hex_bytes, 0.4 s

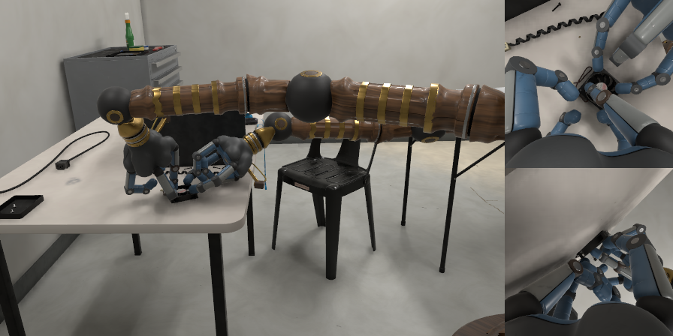R -178 436 1090, -84 42 -34, -39 -91 -15, 0, tips 0 34 114, 46 3 180, 0 -8 139, -14 4 179. L -228 432 1066, 25 86 45, 89 -39 25, 16, tips 0 2 180, 34 0 132, 0 -34 132, -34 0 132. Camera 460, -1 35 94, 100 4 0

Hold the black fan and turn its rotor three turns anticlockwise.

80280D800800801800FFF80080080080080080080080080080080080075C7C87A68008007FFED88007DB7EA800800800800800800800800800
